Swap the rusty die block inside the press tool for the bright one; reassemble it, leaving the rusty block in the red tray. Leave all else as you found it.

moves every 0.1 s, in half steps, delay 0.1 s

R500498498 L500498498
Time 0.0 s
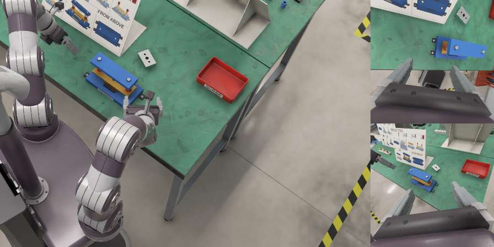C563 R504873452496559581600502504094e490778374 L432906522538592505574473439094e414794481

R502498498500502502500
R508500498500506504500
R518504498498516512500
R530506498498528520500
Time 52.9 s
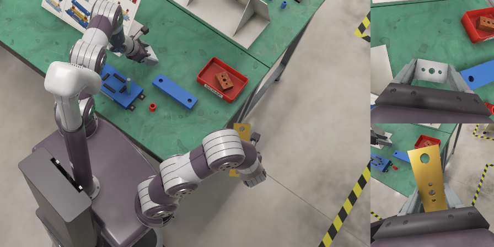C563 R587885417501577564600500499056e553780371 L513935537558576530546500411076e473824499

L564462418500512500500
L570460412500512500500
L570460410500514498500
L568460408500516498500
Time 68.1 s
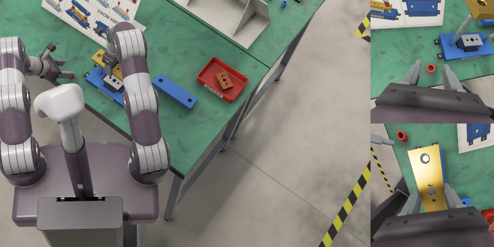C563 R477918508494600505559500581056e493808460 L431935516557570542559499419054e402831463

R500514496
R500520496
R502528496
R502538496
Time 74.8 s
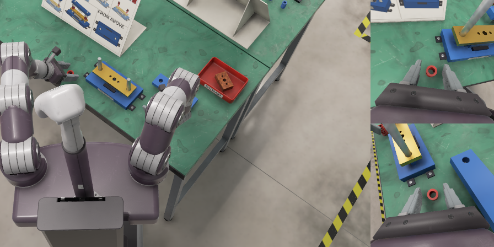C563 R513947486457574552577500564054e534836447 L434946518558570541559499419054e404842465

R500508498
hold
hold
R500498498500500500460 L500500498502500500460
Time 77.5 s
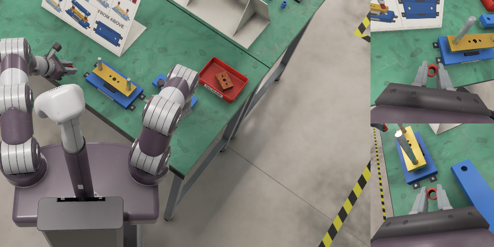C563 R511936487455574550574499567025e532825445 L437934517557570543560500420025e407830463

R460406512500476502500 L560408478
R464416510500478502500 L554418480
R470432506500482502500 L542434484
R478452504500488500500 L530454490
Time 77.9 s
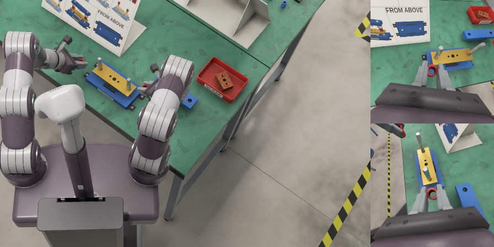C563 R504917490448574543563500577025e526809442 L448916513557570543560501420025e415813457

R486470502500492500500 L518470494
R492484500 L508484496
hold
hold
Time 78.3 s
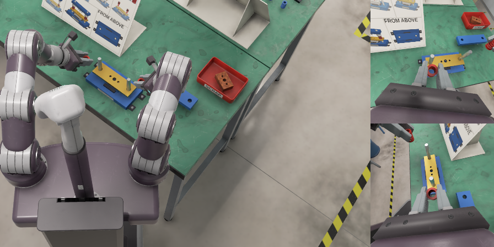C563 R500910491445574539558500581025e524804440 L453909512557570542559500419025e418808453

hold
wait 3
R490500504 L508498504
R480500512 L518500512
R464500524 L532502522
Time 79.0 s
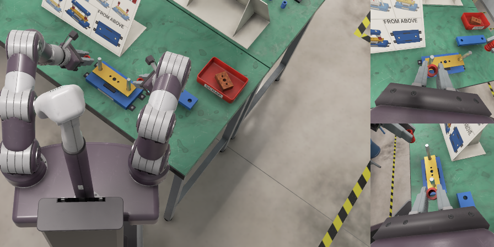C563 R499911492445574539558500581025e523804441 L454909513557570542559500419025e419808454

R454502532 L544504530
R456506528 L542504530
R466506522 L532506522
R480510510 L518510510
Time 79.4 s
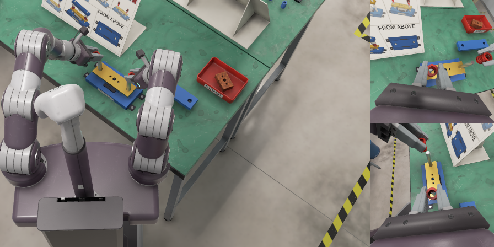C563 R491912498446574539558500581025e519806444 L462911519557571542559500419025e424811456

R492514502 L508514504
R498518498 L502518498
R500522498 L500520498
R500530500 L500530498
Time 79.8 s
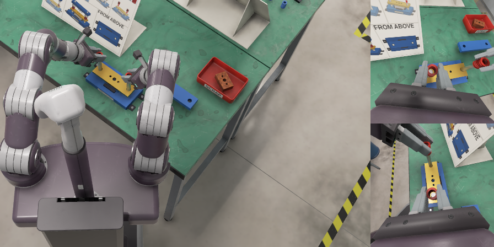C563 R489916499445574539558500581025e517809446 L464914520557570542559500419025e425815458

R500538500 L500542498
R500550498 L500550498
R500554498 L500554496
R500548498 L500550496
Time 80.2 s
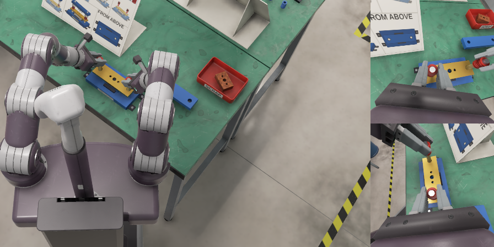C563 R489927499445574539558500581025e518819451 L464926520557570542559500419025e426824461

R500538498 L500540498
R500528498 L500530498
R500520498500500500500 L500520496
R500510498 L500510496
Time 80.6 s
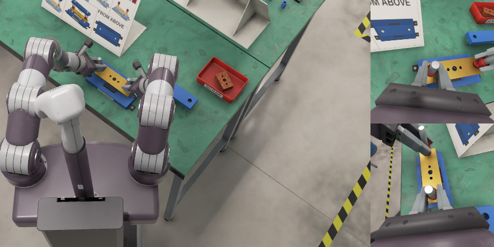C563 R489933499445574539558500581025e518824453 L464932520557570542559500419025e426830463

hold
hold
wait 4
R500498498500500500529 L500500498500500500529
hold
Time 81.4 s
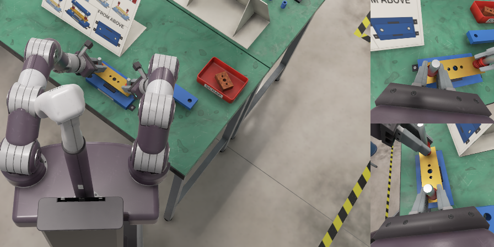C563 R489934499445574539558500581025e518826453 L464933520557570542559500419025e426831463

L500498498
hold
hold
R498498498
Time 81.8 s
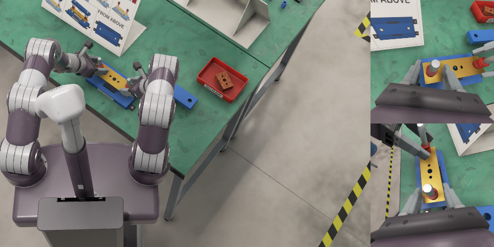C563 R489934499445574539558500581054e518826453 L464933520557570542559500419054e426831463

R498492498 L500492498
R500484498 L498484498
R500468498 L490476490
R498448498 L476468480
R498430496 L458462472
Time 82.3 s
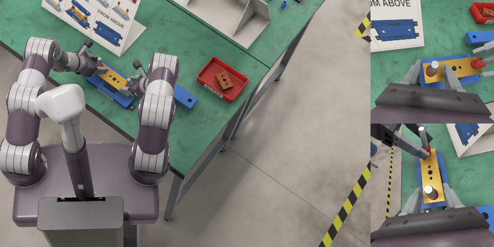C563 R489930499445574539558500581054e518820451 L462930519557570542559500419054e424826462

R498420496 L438458468
R502424498500500500504 L422458478500502500500
R510442498 L412460496500504498500
R526470502498498498500 L414466510500504498500
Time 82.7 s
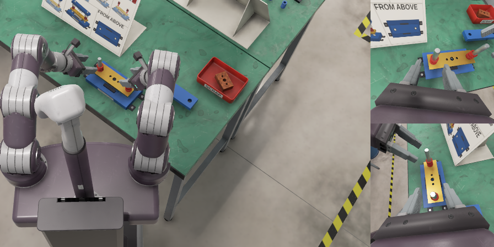C563 R489916499446574540559500581058e517810446 L451922514557570543559501419054e417819459

R544502504496498496500 L428472514500504500500
R562526506496500496509 L446478514
R580542506496500494500 L466484508500502500500
R588550506496500492507 L482492502
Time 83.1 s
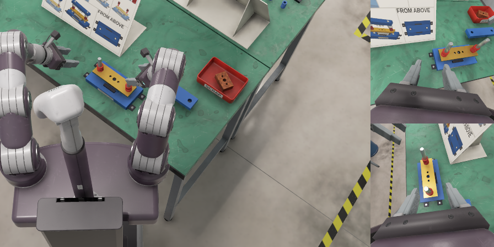C563 R500916500447576538558500581067e525810448 L435916517559569541557500418054e405816457

R592554506496500492500
R592554506494500492507
R592554508494500492500
R586548508496502492504
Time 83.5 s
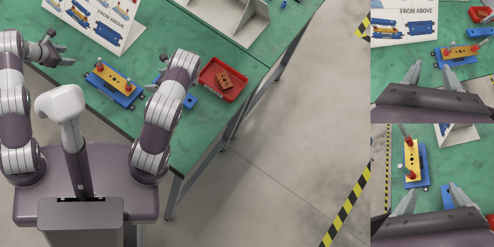C563 R519928502451580534557501582081e537820453 L434915518559569541557500418054e405816457

R572540504498502492500
R552530502498500494500
R534518502498500494500
R518510500
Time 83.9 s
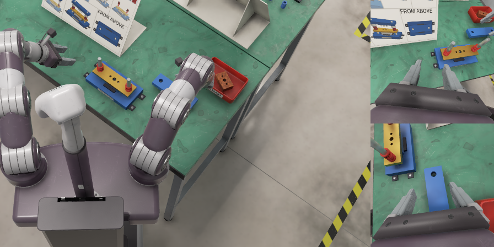C563 R532935503453582532557501582085e543826455 L434915518559569541557500418054e405816457

R506502500
R500498498500500500504
hold
R498498498
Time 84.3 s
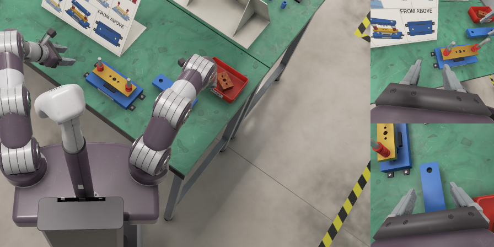C563 R535937503455583532558500582086e544827455 L434915518559569541557500418054e405816457

R498498498500500500497
hold
hold
hold
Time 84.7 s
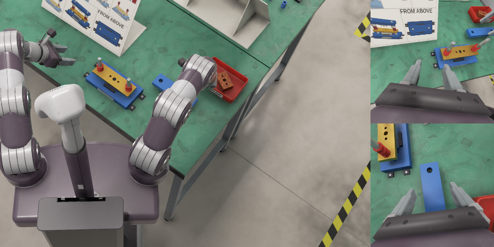C563 R535937503455583531557501582086e544827455 L434915518559569541557500418054e405816457

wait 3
R498498498
hold
R498498498
R498498498
hold
hold
R496506500
R494514502
R492528502502502500500
R490538504
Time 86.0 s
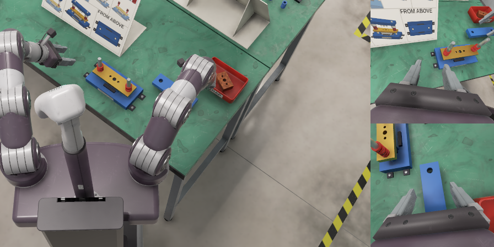C563 R534939504455583532558500582086e544831456 L434915518559569541557500418054e405816457

R492542502
R496538502500500498500
R498528500
R498518498
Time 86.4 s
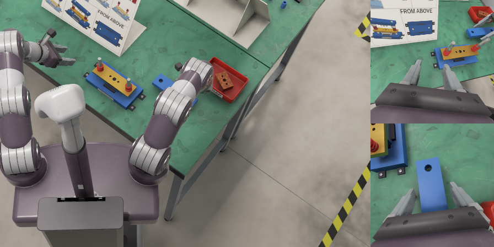C563 R533947505455583532558500582086e544837458 L434915518559569541557500418054e405816457

R498508498
hold
hold
R500498498500500500460
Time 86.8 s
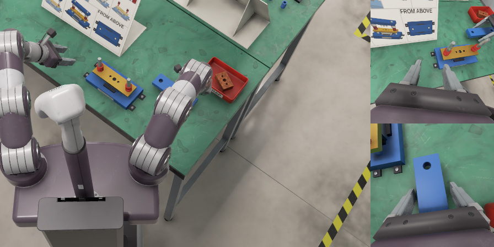C563 R532950505455583532558500581086e544839458 L434915518559569541557500418054e405816457

R500498498500500500460
R500498498500500500460
R500498498500500500490
R500498498500500500490
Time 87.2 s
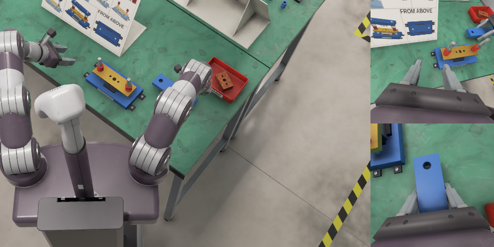C563 R532950504455584532558500581060e544839458 L434915518559569541557500418054e405816457

R500498498500500500490
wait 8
R500494498
R500488498
R500482498
R500474498
R500462498
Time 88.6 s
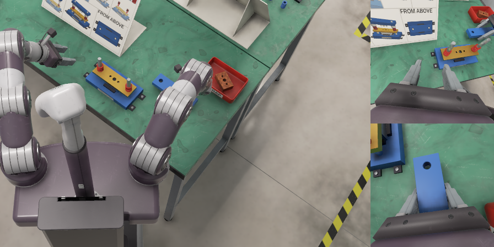C563 R533950505455583531558501581060e544838458 L434915518559570541557500418054e405816457

R500454496
R502434496
R502424496
R500418498
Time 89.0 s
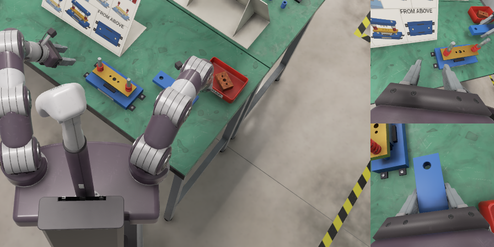C563 R533940504455583532558500581060e543828456 L434915518559569541557500418054e405816457

R498416496
R498408498
R498406498
R496410498
